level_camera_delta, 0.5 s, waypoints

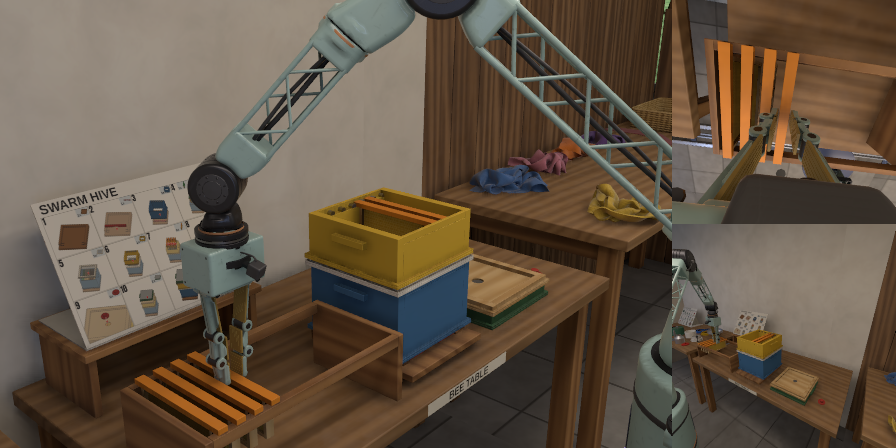R -194 695 1208, 0 100 0, 68 0 73, 25. Base. Camera 874, 0 34 94, 100 1 0

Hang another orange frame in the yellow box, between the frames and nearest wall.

R500499500500500500475 B500500500
